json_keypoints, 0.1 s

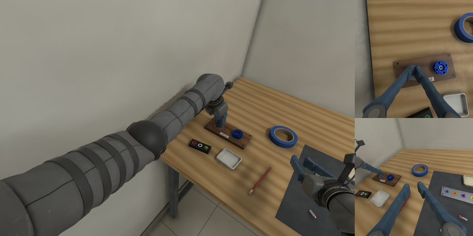R 562 -230 142, 87 13 -47, 14 -99 0, 22. L 766 40 49, 33 -26 -91, -62 -78 0, 0. Camera 119 35 639, 69 23 -68, 33 -94 1
{"right": {"points": [456.8, -244.6, 198.9, 558.7, -208.8, 142.5, 564.5, -250.4, 142.3]}, "left": {"points": [726.3, 71.2, 157.5, 759.9, 31.6, 48.8, 772.6, 47.7, 48.8]}}

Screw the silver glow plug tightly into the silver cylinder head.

{"right": {"points": [458.6, -244.7, 197.8, 560.4, -208.9, 141.3, 566.3, -250.4, 141.1]}, "left": {"points": [732.5, 79.0, 139.5, 757.3, 33.5, 30.8, 772.8, 46.3, 30.8]}}
